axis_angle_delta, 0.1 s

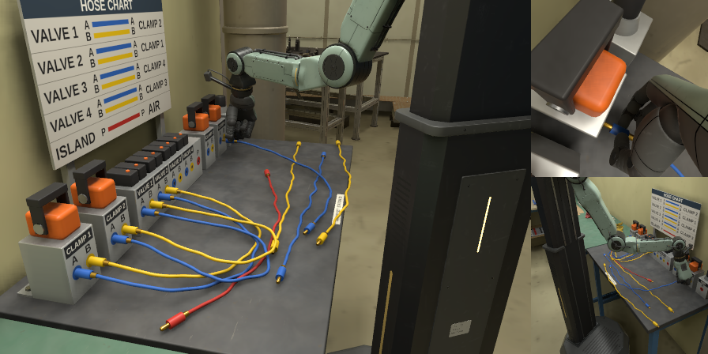R 548 300 44, -29 33 -90, 76 -49 -43, 0, tips 20 46 127, 25 72 130, 8 54 76, -14 52 68. Base. Camera -693 541 462, 89 -25 -39, -27 -96 0

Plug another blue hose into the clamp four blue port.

position: 0.2 0.5 0.0; thumb: 0.5 2.0 -1.2; index: 0.4 -2.1 -1.3; middle: 0.0 -0.1 0.1; ring: 0.0 -0.1 0.0
base: 0.0 0.0 0.0
